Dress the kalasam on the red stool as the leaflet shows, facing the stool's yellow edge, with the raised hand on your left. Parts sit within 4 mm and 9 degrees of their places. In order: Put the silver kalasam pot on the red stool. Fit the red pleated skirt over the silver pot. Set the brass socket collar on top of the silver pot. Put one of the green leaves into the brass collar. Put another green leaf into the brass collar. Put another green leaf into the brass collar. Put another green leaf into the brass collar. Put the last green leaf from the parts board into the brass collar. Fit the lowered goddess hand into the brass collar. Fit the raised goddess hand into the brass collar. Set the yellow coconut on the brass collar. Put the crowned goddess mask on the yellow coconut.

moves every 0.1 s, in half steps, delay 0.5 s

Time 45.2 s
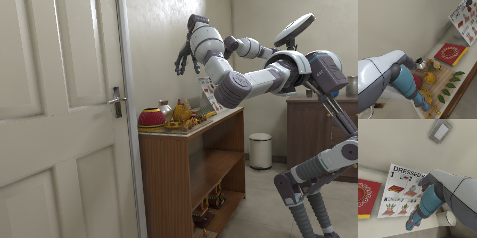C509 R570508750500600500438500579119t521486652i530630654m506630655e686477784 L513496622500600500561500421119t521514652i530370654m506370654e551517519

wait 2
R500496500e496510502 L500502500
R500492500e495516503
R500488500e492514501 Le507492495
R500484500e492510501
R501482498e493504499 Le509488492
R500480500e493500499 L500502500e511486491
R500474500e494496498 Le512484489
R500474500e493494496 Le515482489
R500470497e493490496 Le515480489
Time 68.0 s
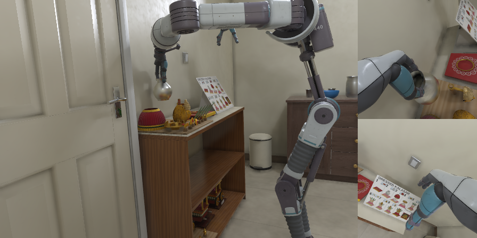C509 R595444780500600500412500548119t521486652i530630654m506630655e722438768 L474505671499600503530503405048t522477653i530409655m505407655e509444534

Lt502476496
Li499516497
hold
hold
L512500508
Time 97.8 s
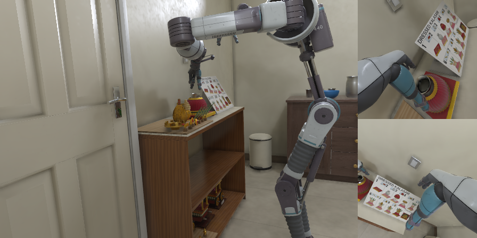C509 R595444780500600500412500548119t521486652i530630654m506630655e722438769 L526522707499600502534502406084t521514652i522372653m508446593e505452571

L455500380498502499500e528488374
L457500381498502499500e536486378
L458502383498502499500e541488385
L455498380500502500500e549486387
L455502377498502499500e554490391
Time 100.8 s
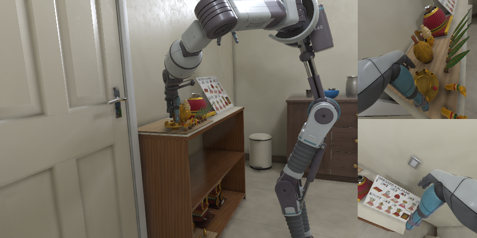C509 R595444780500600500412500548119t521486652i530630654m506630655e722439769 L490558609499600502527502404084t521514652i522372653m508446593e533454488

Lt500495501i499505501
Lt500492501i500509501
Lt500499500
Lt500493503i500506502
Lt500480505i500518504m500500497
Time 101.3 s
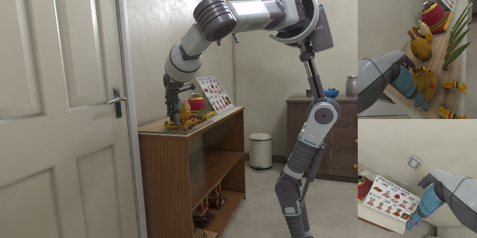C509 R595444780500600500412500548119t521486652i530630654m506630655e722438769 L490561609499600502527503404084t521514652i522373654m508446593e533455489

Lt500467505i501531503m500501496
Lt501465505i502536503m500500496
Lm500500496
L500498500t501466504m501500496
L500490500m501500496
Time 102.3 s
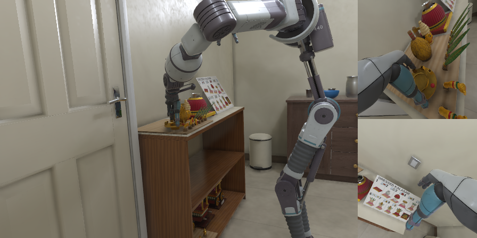C509 R595444780500600500412500548119t521486652i530630654m506630655e722439769 L490561609499600502527503404075t522508654i521379655m509446586e533455489

L502394501t500467503m500499498
L500396500
L502406501
L500430500
L500456500
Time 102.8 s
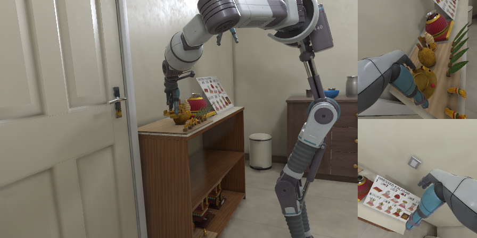C509 R595444780500600500412500548119t521486652i530630654m506630655e722439769 L490540609498600503527503404075t522508654i521379655m509446580e537449484

L500478500
hold
L500500500
hold
L500500503
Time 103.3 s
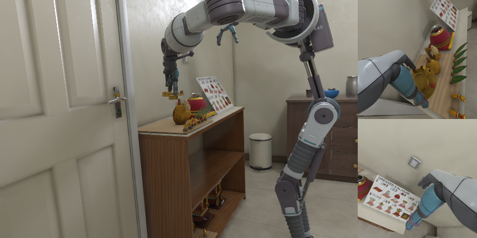C509 R595444780500600500412500548119t521486652i530630654m506630655e722439769 L490520609499600502527503404075t522508654i521379655m509445579e540445480

L504500514
L511498530e482492518
L523498562500502500500
L530498588
L537500605501502498500t499468503i503535502m500499500
L538500609e442500577
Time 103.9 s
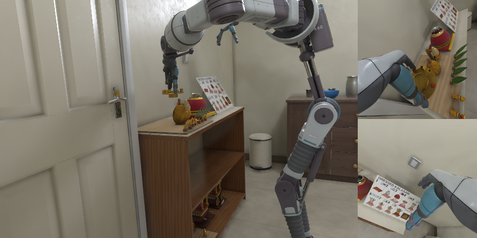C509 R595444780500600500412500548119t521486652i530630654m506630655e722439769 L490518609499600502527503404075t522507654i521379655m509445579e540444480

L540500610502502501500e442498587
L539496612502502501500e445500592
L540500610t501466504e448504595
L538498609502502501500e454504597
L538500606502504501500e458508598
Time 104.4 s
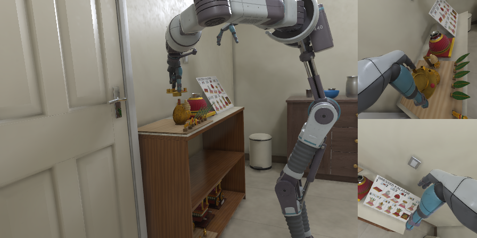C509 R595444780500600500412500548119t521486652i530630654m506630655e722439769 L496518627500600503526503403075t521508654i521379655m509445579e530444492

L537496608e462506599
L538500609503502500500e467508606
L540498610e473508609
L538498609503502500500t502466504i501533502e479508608
L538502606e484512608
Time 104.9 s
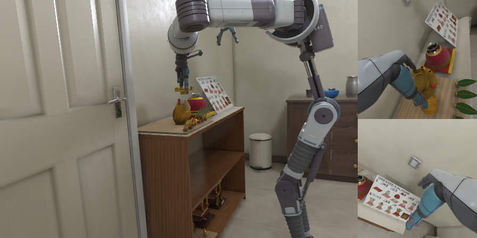C509 R595444780500600500412500548119t521486652i530630654m506630655e722438769 L507519657500600502524502403076t520509653i522380655m509444579e515445517

L538506603e491514606
L534506595502502501500e495512598
L527508570e499510572
L516508543
L506500518t503465504
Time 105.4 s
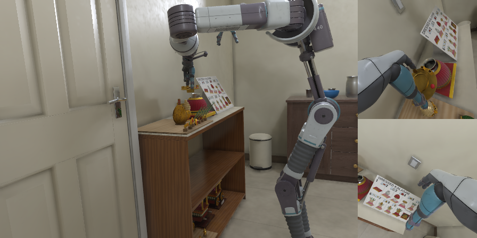C509 R595444780500600500412500548119t521486652i530630654m506630655e722439769 L518519689500600504522503402076t520509653i522380655m509444579e506447552

hold
L500500497
hold
hold
L500502500
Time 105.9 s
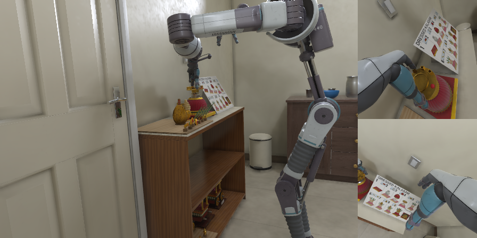C509 R595444780500600500412500548119t521486652i530630654m506630655e722439769 L524521708500600503521503402076t521509653i522380655m509444579e505449569

L500506500499498502500
L501510498
L501510498
L500510500
L499510502
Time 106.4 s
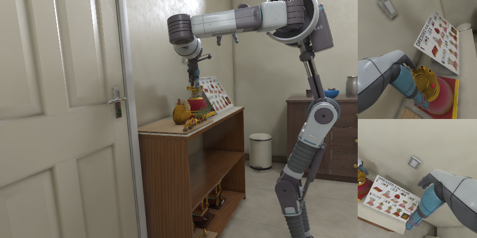C509 R595444780500600500412500548119t521486652i530630654m506630655e722438769 L524521708500600504521504402076t522509653i521380655m509444579e505450569

L500510500
L500508500t500465504
L500508500
L500510500
L501510498
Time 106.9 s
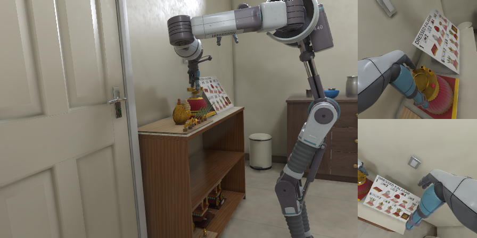C509 R595444780500600500412500548119t521486652i530630654m506630655e722438769 L524524708499600503522504402076t522509653i521380655m509444579e505451570

L500510500t500474504i501525503
Lt500492502i500508502
Lt500501500i500501500
L500500500i500501500
Lt501500500i501500500
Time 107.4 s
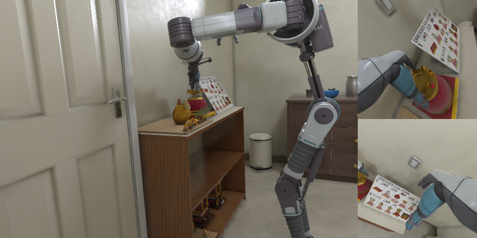C509 R595444780500600500412500548119t521486652i530630654m506630655e722438769 L524526708499600504522504402076t522509653i521380655m509444579e505453570

Lt500499500i500499500
Lt500501500i500498500
Lt500502499i500495498m500501504
Li500494498m500500507
L500498500m500500507
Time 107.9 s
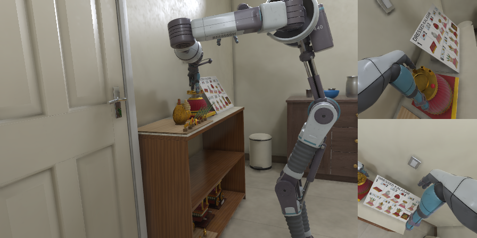C509 R595444780500600500412500548119t521486652i530630654m506630655e722438769 L524528708499600503522504402080t522512652i521378655m509444579e505454570

L500488500t499501500m500500507
L500474500i500497499m500501506
L500448500m500501505
L501428498e498456496
L501428498m500500502e497454497
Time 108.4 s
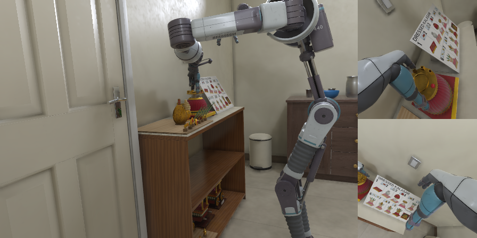C509 R595444780500600500412500548119t521486652i530630654m506630655e722438769 L524528708499600504522504402082t522513652i521375654m509445583e505454570

L503446500
L502476501
L497488503
hold
hold
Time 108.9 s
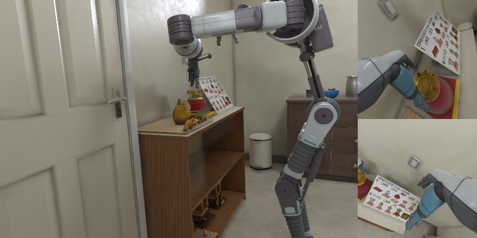C509 R595444780500600500412500548119t521486652i530630654m506630655e722438769 L524517708499600504522504402085t521514652i521371653m509446592e505448569

hold
Li502499500m499500505
Li506499500m498498524
L500500500i508499501m498473550
Li508499500m501433553
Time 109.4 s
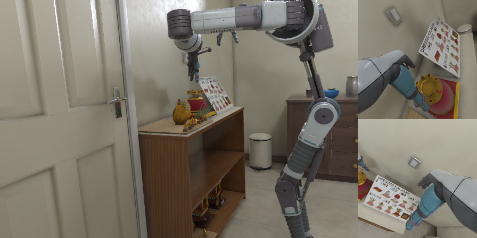C509 R595444780500600500412500548119t521486652i530630654m506630655e722439769 L524510708499600504522504402085t521514652i521371653m509446593e505444569

Li507500501m502436534
Lm502455510
Lm501480500
hold
L500500497500502500500t500498500i500505501m500502499
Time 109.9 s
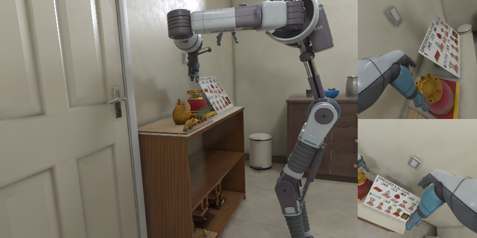C509 R595444780500600500412500548119t521486652i530630654m506630655e722439769 L524510708499600504522504402092t521514652i528369653m507433634e505444569

L505500488497512500500t500495501i500508501m500509500
L512498476492526501500t500492501i500510501m500511500
L524496457487546502500t500491501i500510500m500511500
L532496438482562503500t500490501i500510500m500511500
L537498429479574503500t500490500i500510500m500511500
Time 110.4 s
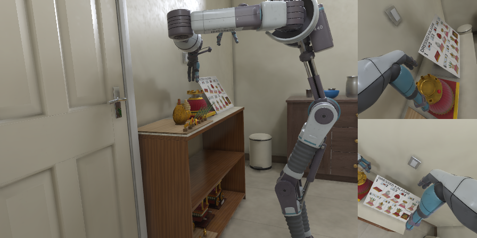C509 R595444780500600500412500548119t521486652i530630654m506630655e722439769 L524510708499600504521504402119t521514652i534371654m509371655e505444569

L541502427476580503500t500489500i500510500m500511500e501490496
L542516426477580509500t500489500i500511500m500511500e502496504
L541528427478580513500t500490500i500511500m500511500e501502508
L541540430480580514500t500490500i500511500m500511500e500508513
L538542430483578517500t500490500i500511500m500511500e500504516
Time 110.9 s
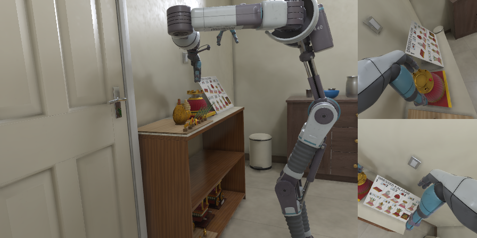C509 R595444780500600500412500548119t521486652i530630654m506630655e722439769 L530510697496600494484493402092t522501653i534387655m509388654e505441565

L540542429484578518500t500490500i500511500m500511500e500500513
L540546426486580520500t500490500i500511500m500511500e500500513
L540548426489580522500t500490500i500506500m500505500e500500506
L540550426495580525500t500490500i500505500m500504500e500500497
L535550428499578523500t500499499i500503499e501502490
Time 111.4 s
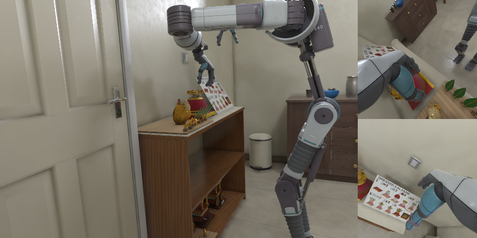C509 R595444780500600500412500548119t521486652i530630654m506630655e722438769 L540516677476596486425472440059t522485653i534405655m509406654e505441565

L533552431500574521500t501490498i499508498m500507498e500508482
L524538447501558517500t500498500i500501500m500501500e500506484
L516526463501538511500t500497501
L507514482500518506500t500497500i500501500m500501500
L503504497499506502500t499499500i500499500m500499500
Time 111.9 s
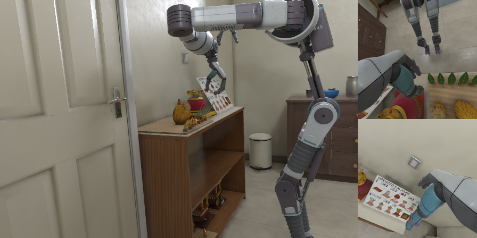C509 R595444780500600500412500548119t521486652i530630654m506630655e722438769 L549528659453588506412452507032t522470654i534417655m509418655e505441565

hold
hold
L496508502
L489516504
L482530506
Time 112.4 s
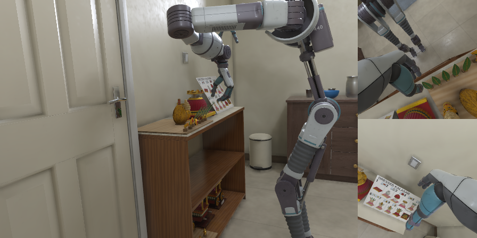C509 R595444780500600500412500548119t521486652i530630654m506630655e722439769 L554535649449582528427442537023t522465653i533421654m509421654e505443561

L474542509497500500500
L470552514
L467552517
L471546515
L477538512
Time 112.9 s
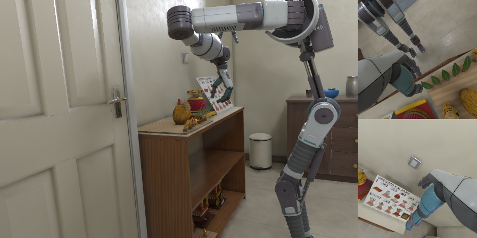C509 R595444780500600500412500548119t521486652i530630654m506630655e722439769 L552538650450582527427443538025t521465653i534419654m509419654e505444561

L484524507e500506506
L492514503
hold
hold
L500500500t500499500i500501500m500501500
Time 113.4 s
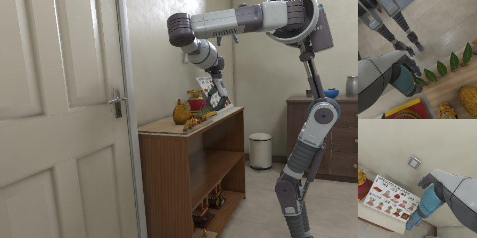C509 R595444780500600500412500548119t521486652i530630654m506630655e722439769 L544552654450583525427444539025t521465653i534419654m509419654e505452564

Lt500496500i500504500m500505500
hold
Lt500496500i500504500m500505500
Lt500496500i500504500m500505500
Lt500496500i500504500m500505500
Lt500496500i500505500m500505500
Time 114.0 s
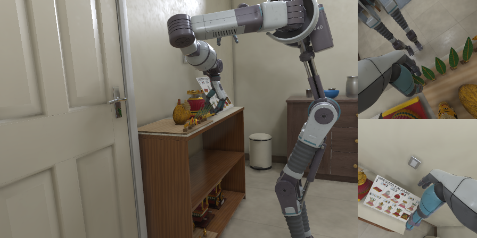C509 R595444780500600500412500548119t521486652i530630654m506630655e722439769 L543554654449582526427443539025t521465653i534419654m509420654e505452564

Lt500496500i500505500m500505500
Lt500496500i500505500m500505500
Lt500496500i500505500m500505500
Lt500496500i500505500m500504500
Lt500496500i500504500
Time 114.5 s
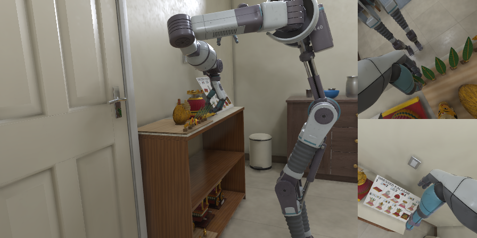C509 R595444780500600500412500548119t521486652i530630654m506630655e722439769 L543554654450582526427443539012t521459653i534426654m509427654e505452564

Lt500498499i500501499m500501499
Lt500495498i499501499m500502498
L500500500
L500496500t500494498i499503499m500504499
L500490500
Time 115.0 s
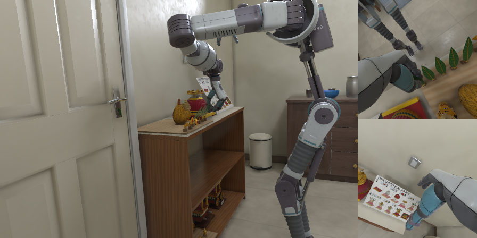C509 R595444780500600500412500548119t521486652i530630654m506630655e722439769 L543554654450582526427443539000t522454653i534433655m509434655e505452564

L500482500
L500472500
L500454500
L500438500
L500426500
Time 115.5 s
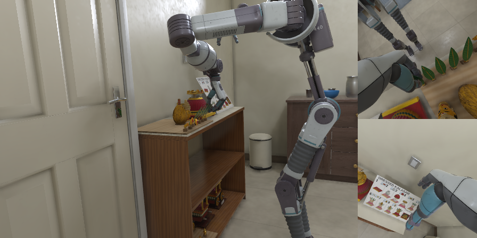C509 R595444780500600500412500548119t521486652i530630654m506630655e722439769 L543553654450582526427443539000t522452653i533433654m509434654e505452564

L500422500e501450490
L500440500e501458493
L500462500
L500486500
L499494502
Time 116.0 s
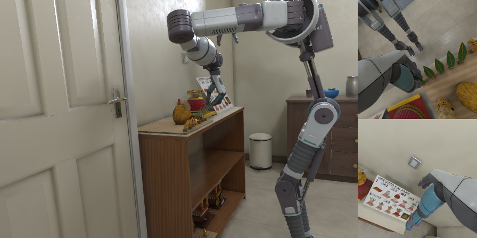C509 R595444780500600500412500548119t521486652i530630654m506630655e722439769 L543541654450582526427443539000t522453653i533433654m510435655e505444561

hold
hold
L500490513500490500500
L500478531500476500500
L498458558499454502500
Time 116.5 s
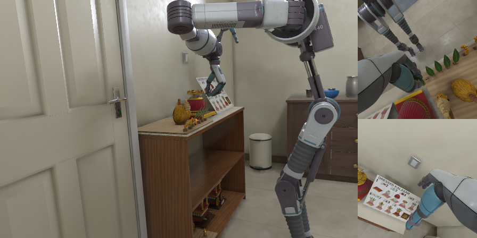C509 R595444780500600500412500548119t521486652i530630654m506630655e722438769 L543530654450582526427443539000t522453653i533433654m510435655e505438560

L492444580497436500500e504472582
L492434593497428500500e508464589
L490432594497424500500e513466587
L489432596499422502500e517466585
L488438597499422502500e519470585
